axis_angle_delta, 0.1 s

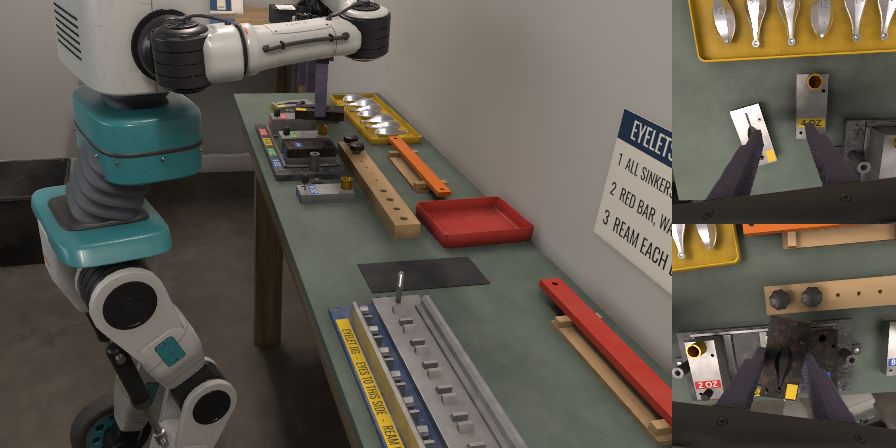R 455 11 121, 1 0 -100, -53 -85 -1, 50. L 587 298 87, 0 -1 -100, -20 -98 1, 57. Base. Camera -329 -1246 566, 50 74 -44, 84 -53 6

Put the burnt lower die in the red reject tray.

right position: 0.6 -7.0 0.1; rotation: -0.02 0.03 -1.00 12.5; gripper: 4.0
left position: -0.8 4.2 -0.8; rotation: 0.00 0.00 1.00 7.0
base: 0.0 0.0 0.0
